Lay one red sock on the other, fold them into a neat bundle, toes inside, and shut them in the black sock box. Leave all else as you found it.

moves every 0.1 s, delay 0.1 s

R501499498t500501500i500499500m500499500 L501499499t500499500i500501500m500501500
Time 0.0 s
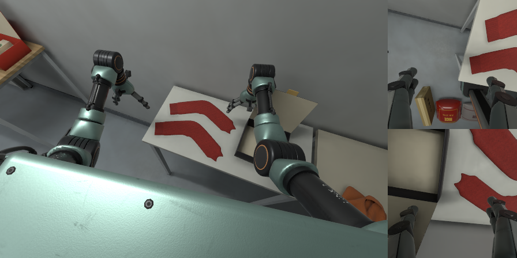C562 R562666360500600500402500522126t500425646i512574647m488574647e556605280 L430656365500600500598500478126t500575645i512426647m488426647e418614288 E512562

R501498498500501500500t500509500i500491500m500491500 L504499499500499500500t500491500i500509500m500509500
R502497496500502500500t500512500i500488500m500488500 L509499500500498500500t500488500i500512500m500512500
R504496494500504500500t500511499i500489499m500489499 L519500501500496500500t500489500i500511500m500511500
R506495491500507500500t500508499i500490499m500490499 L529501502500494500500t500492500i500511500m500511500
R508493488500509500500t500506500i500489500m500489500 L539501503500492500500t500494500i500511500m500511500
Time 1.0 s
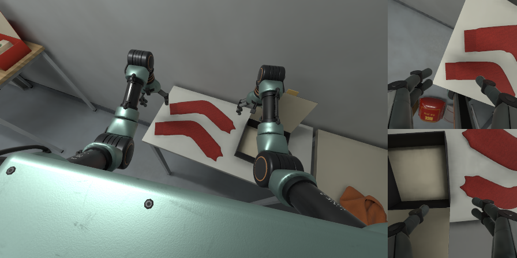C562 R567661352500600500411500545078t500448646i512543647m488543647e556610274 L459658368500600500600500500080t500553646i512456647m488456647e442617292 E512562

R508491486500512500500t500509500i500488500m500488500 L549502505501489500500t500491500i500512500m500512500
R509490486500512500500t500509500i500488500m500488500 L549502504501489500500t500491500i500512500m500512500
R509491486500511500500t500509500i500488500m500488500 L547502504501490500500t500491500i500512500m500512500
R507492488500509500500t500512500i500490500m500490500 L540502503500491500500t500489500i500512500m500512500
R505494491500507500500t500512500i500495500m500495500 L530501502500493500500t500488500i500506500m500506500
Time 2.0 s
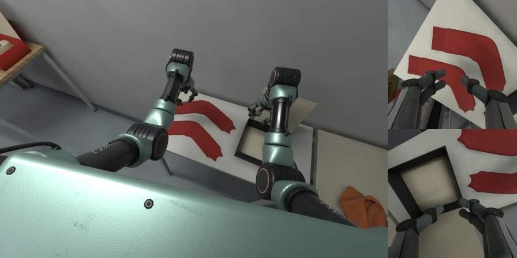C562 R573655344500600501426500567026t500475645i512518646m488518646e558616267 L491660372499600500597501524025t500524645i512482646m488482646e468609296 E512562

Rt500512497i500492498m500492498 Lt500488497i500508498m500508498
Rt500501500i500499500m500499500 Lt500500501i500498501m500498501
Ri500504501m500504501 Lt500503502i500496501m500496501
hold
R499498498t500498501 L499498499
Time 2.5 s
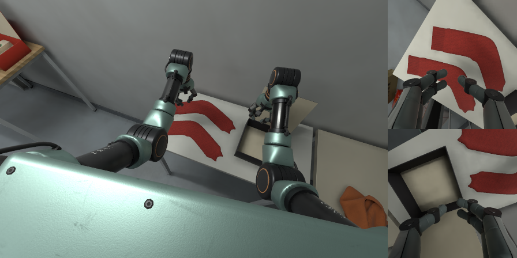C562 R573655344500600500426500567020t500480645i512517646m488517646e558616267 L491660372500600500597500524021t500520645i512482646m488482646e468610295 E512562

Lt500501500
hold
R500499499
hold
B500501499
B501509496
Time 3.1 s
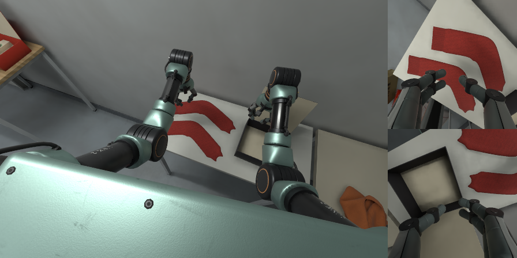C562 R573655344500600500426500567024t500479645i512520646m488520646e558616267 L491660372500600500597500524024t500521646i512480646m488480646e468610295 E512562

B503522490
B505538483
B507550478
B508559474
B509562472
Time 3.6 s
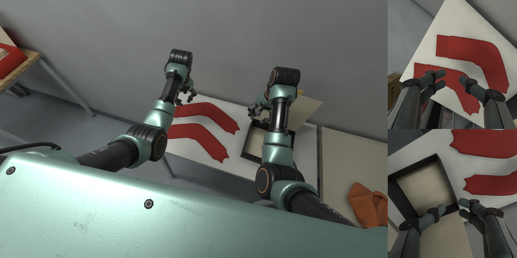C562 R572655344500600501426499567024t500479645i512520646m488520646e559616267 L490660372500600501597500524024t500521646i512480646m488480646e468610295 E512562

B508559473
B507553476
B506542481
B504530486
B502515493
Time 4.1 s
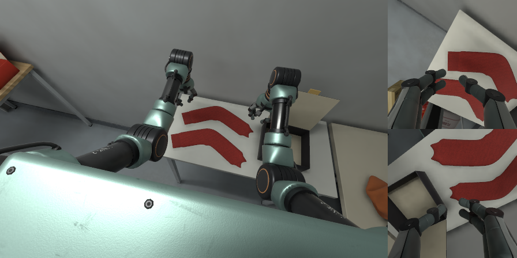C562 R573655343500600500426500567024t500479645i512520646m488520646e561616266 L492660372500600500597499524024t500521646i512480646m488480646e470610294 E512562

hold
hold
hold
hold
hold
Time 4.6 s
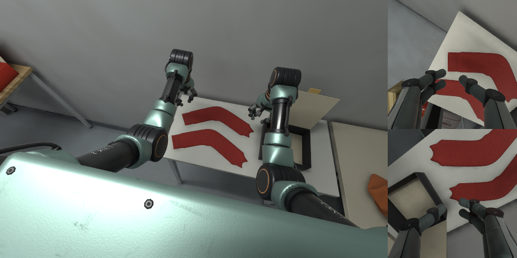C562 R572655344500600501426500567024t500479645i512520646m488520646e557616267 L491660372500600500597500524024t500521646i512480646m488480646e467610296 E512562

hold
hold
hold
hold
R500501499 L500500498
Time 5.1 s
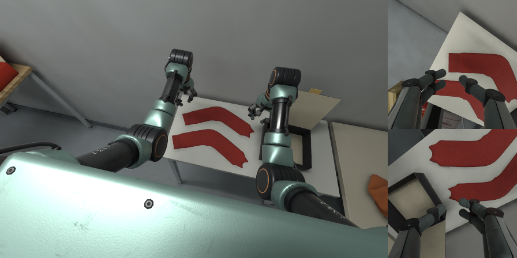C562 R573655344500600500426500567024t500479645i512520646m488520646e558616267 L491660372500600500597500524024t500521646i512480646m488480646e468610295 E512562

R500506499e501506502 L500506499e500506502
R499514499e501515502 L499515499e500514502
R500522499e501521501 L499522499e500520502
R500526499e501522501 L500525499e499521502
R500525499e501522501 L500525499e500521502
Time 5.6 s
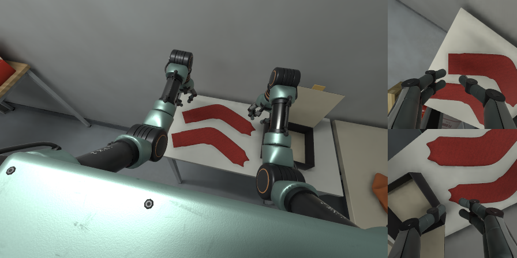C562 R573656344500600500426500567024t500479645i512520646m488520646e558615267 L491661372500600500597500524024t500521646i512480646m488480646e468609295 E512562

R500522499e501522501 L500522499e500521502
R499514499e500520503 L499515499e500520502
R499506499e500512503 Le500512502
hold
hold
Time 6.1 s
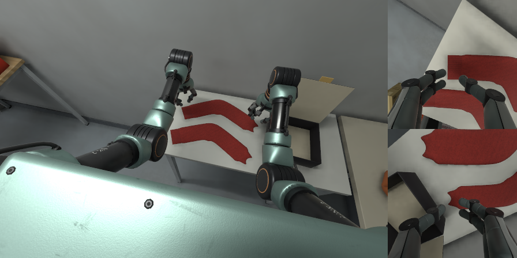C562 R572655344500600501426500567024t500479645i512520646m488520646e558616267 L491660372500600500597500524024t500521646i512480646m488480646e467610295 E512562

hold
hold
R501505501 L500504498
R501512504 L500509498
R502523509 L500517498500499500500
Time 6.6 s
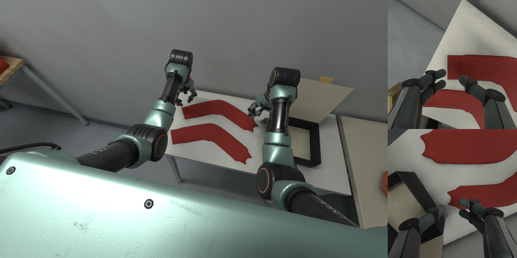C562 R573656344500600500426500567024t500479645i512520646m488520646e558616267 L491661372500600500597500524024t500521646i512480646m488480646e467610296 E512562

R503531512500500500500 L500522498
R503536513 L500527498500499500500
R502538512 L501530498500499500500
R501532508 L500526499
R501524504 L500520499
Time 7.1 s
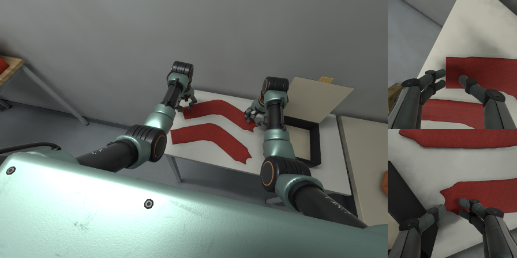C562 R574674350500600499426500567024t500479645i512520646m488520646e561613271 L491674371500600500597500526024t500521646i512480646m488480646e467610295 E512562

R501514501 L500513498
R500508499 L500508498
R499503499 L500503499
R499501499500500500500
hold
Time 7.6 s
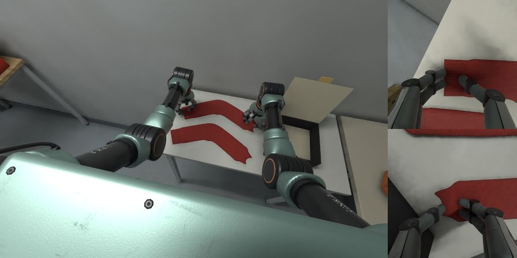C562 R574680352500600500426500567024t500479645i512520646m488520646e562612273 L492679372500600500597500526023t500520645i512480646m488480646e466610296 E512562

Lt500501500
Ri500501501m500501501
L499501498
R500502498
L499502499
Lt500501501
Ri500502501 Lt500502501
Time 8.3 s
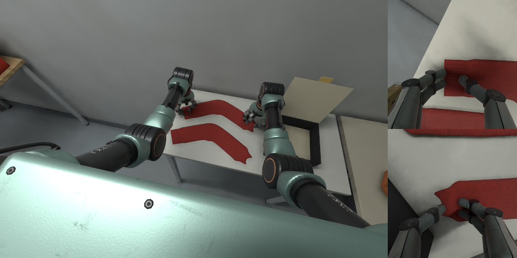C562 R574680352500600501426500567023t500479645i512519646m488519646e562612273 L492680372500600500597500526023t500521645i512480646m488480646e466610297 E512562

Ri500501501 Lt500499501i500502500m500502500
R499503499t500505498i500497499m500497499 L500503499t500496499i500504499m500504499
R498503500t500510497i500493498m500493498 L501503499t500490497i500508498m500508498
R498503500t500515494i500489496m500489496 L502503499t500485494i500512496m500512496
R498502500t500512495i500490497m500490497 L502502499t500487495
R498501500t500508497i500493498m500492498 L502501499t500491497i500508498m500508498
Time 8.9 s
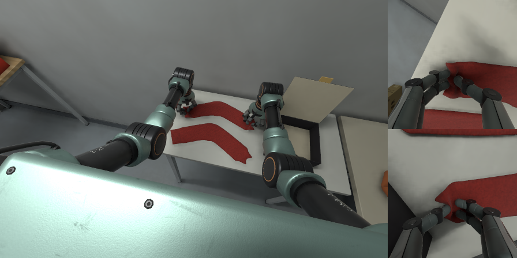C562 R574680352500600500426500567004t500490641i512511643m488511643e562611274 L492680372500600500597500526003t500509641i512490644m488490644e467609297 E512562

R498501500t500505499i500495499 L502501499
R498501500i500496500m500496500 L502501499t500495499i500505499m500505499
R498501500m500496500 L503502499t500494498i500506498m500506498
R498502500t500505498i500496499m500495499 L503502499
R498503501t500506498i500495499m500495499 L503502499t500494498m500507498
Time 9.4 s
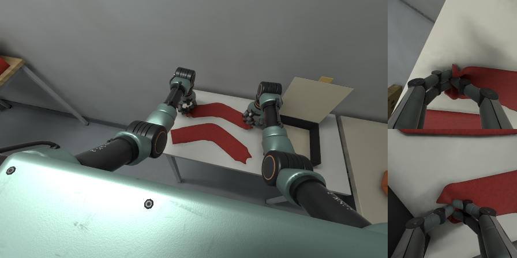C562 R573680353500600500426500567000t500493641i512506643m488507643e562610275 L494681372500600500597500526000t500506641i512492644m488492644e467608298 E512562

R497503501 L503503499i500507498
R497503500t500507498 L503503500
Ri500495499m500495499 Lt500493498
R498503499t500508497 L501503499t500493497
Rm500495498 Li500508497m500508497
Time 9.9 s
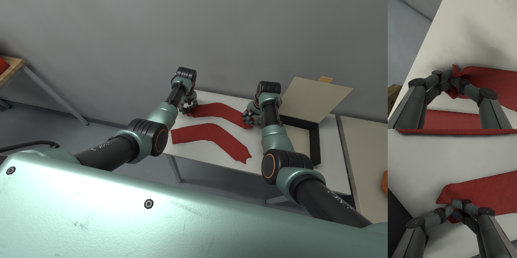C562 R572680354500600501426500567000t500493642i512505644m488505644e562610276 L495680373500600500597500526000t500505642i512492644m488491644e468607299 E512562

Rt500509496i500495498m500494498 Lt500493497
R499503499
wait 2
R499502499 L500502498
R498498497500500501500 L500498497500499499500
R497492494501500502500i500494498 L499492495500499498500
R496482490503500504500t500509496 L497482491501500495500m500509497
R495473485505499506500t500509496 L494473487502500493500t500492496i500508497
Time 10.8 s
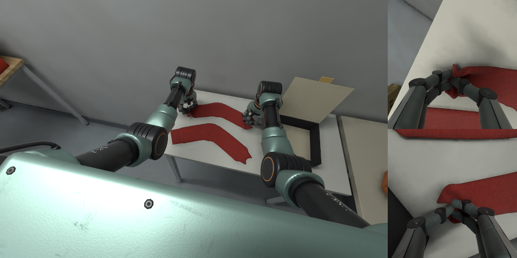C562 R571678352498600501426498567000t500494642i512505644m488505644e561611273 L494678371502600500596498527000t500506642i512492645m488492644e467609296 E512562

R494467478506499507500m500493497 L492467481503500491500
R492466474507500508500t500509496i500493497 L491465477503499489500i500508497
R492470473507500509500 L491470477502500489500t500491496
R493476475506500508500 L491476479502500491500
R494483481504500506500t500509496 L493484484502500493500i500508497
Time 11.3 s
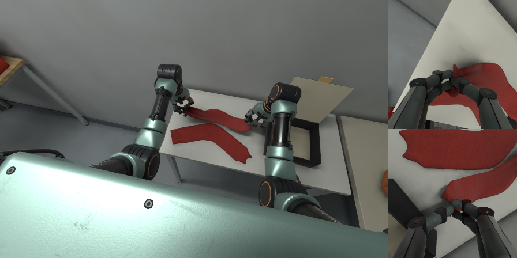C562 R568663342485598513427480565000t500494642i512506644m488506644e560621259 L491663362519598505594480526000t500506642i512493645m488493645e461619284 E512562

R496489487503500504500i500492497 L495489488501500495500m500509497
R498495493m500492497
R499498497 Li500509496
Rt500510495 L500499499t500490495m500509496
hold
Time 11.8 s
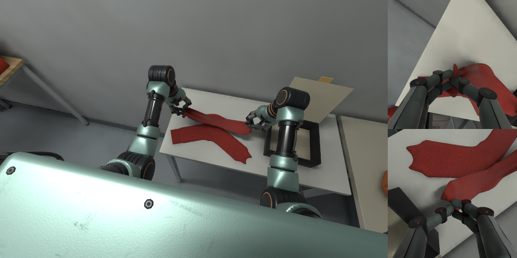C562 R566659338481597517428474564000t500494643i512505645m488505645e561623253 L489659358525597507593475526000t500506643i512493645m488493645e457622279 E512562

Ri500491496m500492496
hold
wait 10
R498500494 L498500495500501499500
R496501488501501501500 L496501490
R493502479502502502500 L492502482501502498500
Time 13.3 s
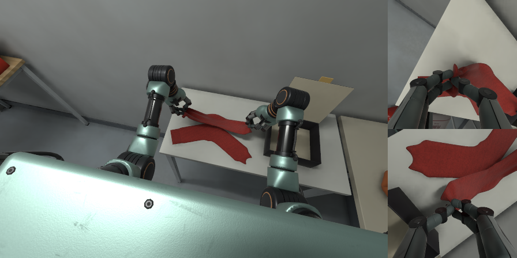C562 R566659337481597517428474564000t500495643i512505645m488505645e560624252 L489659358525597506593474526000t500506643i512493645m488493645e457622278 E512562

R490503471502503502500 L490503476501503497500
R488506464502503502500 L487506470501503497500
R486509462502504502500 L487509469501503497500
R488514468 L489514473501503497500
R491519474500502501500 L491519478
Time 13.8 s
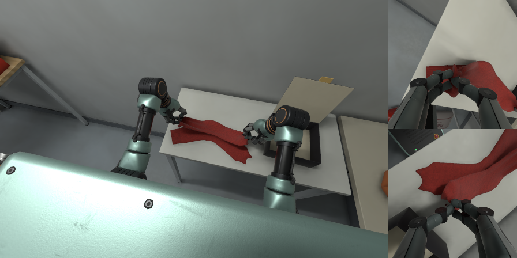C562 R561662323478595521432470567000t500495643i512505645m488505645e555628236 L484662346529595507593470521000t500506643i512493645m488493645e450627267 E512562

R495522484500501500500 L494523485500501501500
R497523489499501499500 L497524490499501502500
R498521493498500498500 L499521493499501502500
R498517495 L499517495500500502500
R498511496499500499500 L499511496500500502500
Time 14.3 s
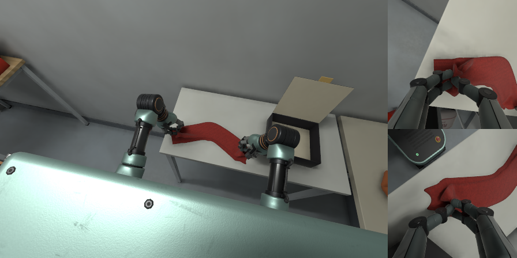C562 R558673315480596521433471569000t500495643i512505645m488505645e550628226 L481674339529596505594470519000t500506643i512493645m488493645e447628259 E512562

R499506496 L500506497
R500503498 L500502498
R500501499
L500500499
hold
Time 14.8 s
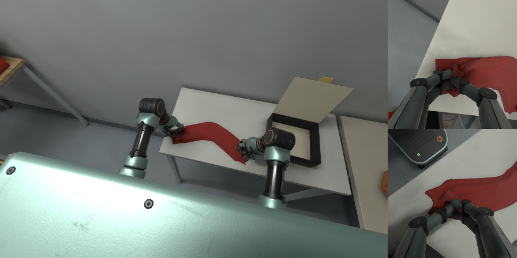C562 R557677314480596520433472569000t500495643i512505645m488505645e549628226 L481677338527596505594472519000t500506643i512493645m488493645e448629257 E512562

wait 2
Rt500504498i500497498m500497498 Lt500495498i500504498m500504498
R500499499t500494501i500506501m500506501 Lt500505501i500495500m500496500
Rt500487503i500512502m500512502 Lt500512502i500490501m500490501
Rt500486503i500513502m500513502 Lt500513503i500489502m500489502
Ri500508501m500508501 Lm500492501
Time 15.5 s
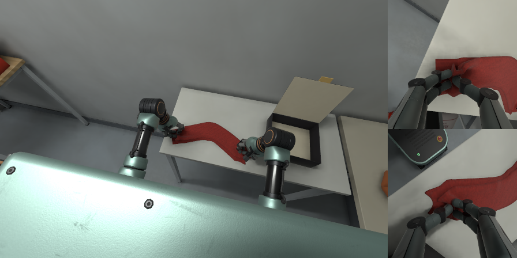C562 R557677314480596520433472569003t500490644i512510646m488510645e549628225 L481677338527596505594472519005t500511644i512489645m488490645e448629257 E512562

Rt500496500 Lt500503501i500497501
Rt500499500 Li500499500m500499500
Rt500499500i500501500m500501500 L499499499t500501500i500499500m500499500
R503499496499500499500 L496499498500500502500
R506499493498500498500m500501500 L491499497500500503500
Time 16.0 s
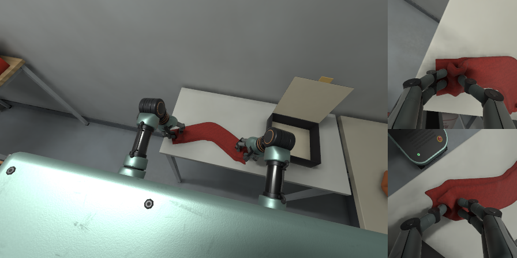C562 R557677314480596520433472569021t500480645i512518647m488518647e549628225 L481677338527596505594472519021t500520646i512482647m488482647e448629257 E512562

R510498489496500496500 L486497496499500505500
R513494486495500495500t500496500i500504500m500504500 L482494495498500506500t500503500i500496500m500496500
R511485488496500496500t500493500i500507500m500507500 L485485497499500506500t500507500i500493500m500493500
R507476493497500497500 L490476498499500504500
R501469499 L498468499
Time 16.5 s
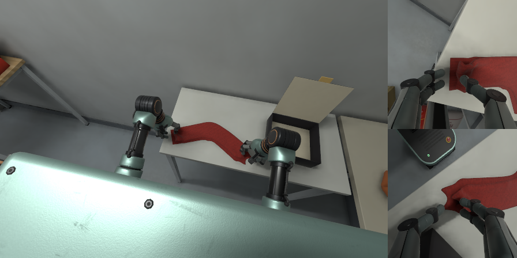C562 R563673308487598513432481570031t500475646i512523647m488523647e551629224 L474673336519598504596481519030t500524646i512477647m488477647e446629257 E512562

R497466502m500502500 L503466500500500501500m500498500
R495472503 L506472500
R497481502 L505481500
R498491501
R499496500 L501496499
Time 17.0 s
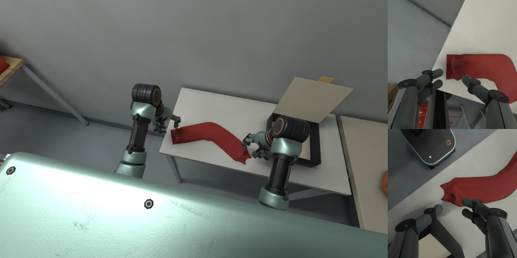C562 R562660309488598512431483571035t500473645i512526647m488526647e548628229 L475660337517598504597482519036t500527646i512475647m488474647e449628260 E512562

hold
hold
hold
B497506503
B492516509
B487529516
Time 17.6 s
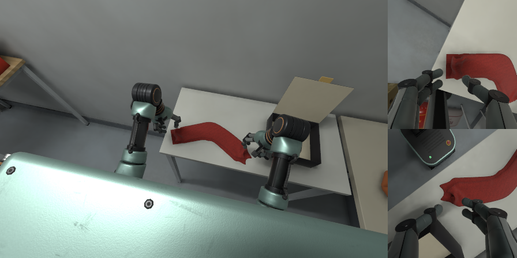C562 R561660309487598512431482571035t500473645i512526647m488526647e547628230 L475660336517598504597482519036t500527646i512475647m488474647e448628261 E512562

B482539522
B477549527
B473555530
B471559533
B471559534
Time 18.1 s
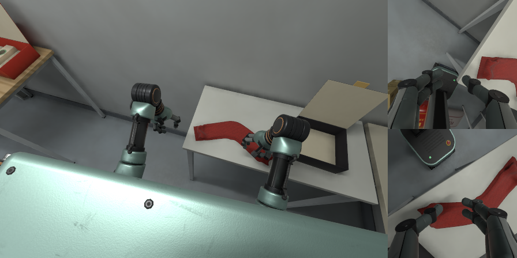C562 R561660309487598512431483571035t500473645i512526647m488526647e547628230 L475660336517598504597482519036t500527646i512475647m488474647e448628260 E512562

B472558534
L502499500 B473556532
B476549528
B480542524
B485531518
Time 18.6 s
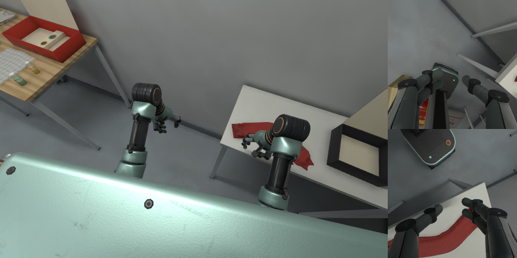C562 R562660309488599512431483571035t500473645i512526647m488526647e548628230 L476660337518598504596482519036t500527646i512475647m488474647e450628261 E512562

B491519510
hold
hold
hold
hold
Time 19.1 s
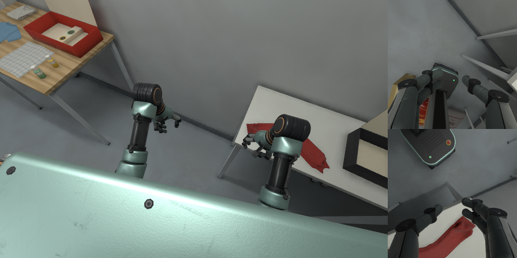C562 R562660310488599512431483571035t500473645i512526647m488526647e549628231 L476660337518598504596482519036t500527646i512475647m488474647e450628261 E512562

hold
hold
hold
hold
hold
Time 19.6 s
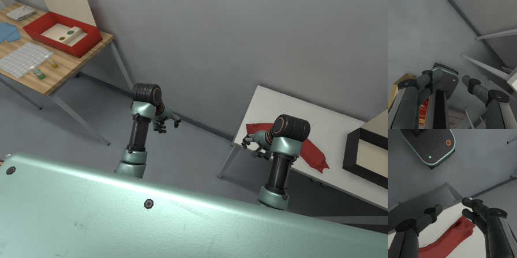C562 R562660310488598512431483571035t500473645i512526647m488526647e548628230 L475660337518598504597482519036t500527646i512475647m488474647e449628261 E512562

hold
hold
E490499
E465496
E430492
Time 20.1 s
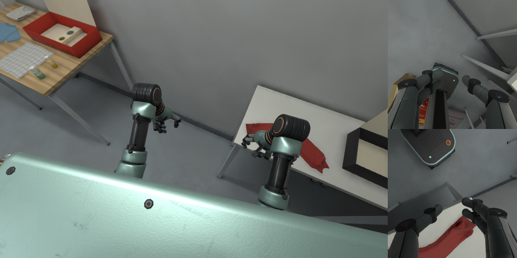C562 R561660310487598512431483570035t500473645i512526647m488526647e547628230 L475660336517598504596482520036t500527646i512475647m488474647e449628260 E512562

E398489
E380487
E380487
E399489
E434493
